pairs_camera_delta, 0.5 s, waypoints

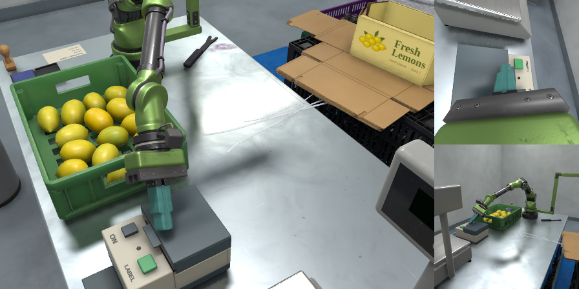R -92 133 710, 14 98 -11, -75 3 -67, 0. Camera 701, 0 -75 -67

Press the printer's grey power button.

position x=-13 y=-12 z=-8 rotation rx=+0.0 ry=+0.0 rz=-0.1
